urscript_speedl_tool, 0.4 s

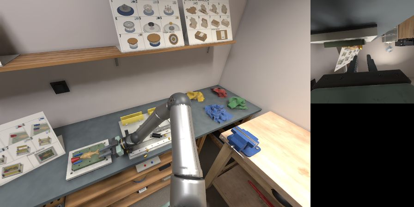R -312 661 396, -92 23 -32, 33 1 -94, 27. Base. Camera 1604, 0 60 80, 100 0 0

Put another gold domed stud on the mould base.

speedl(in_tool([0.010, 0.001, -0.062, -1.38, 0.39, -0.46]), a=5)
rq_move(191)
set_base([0.000, 0.000, 0.000])
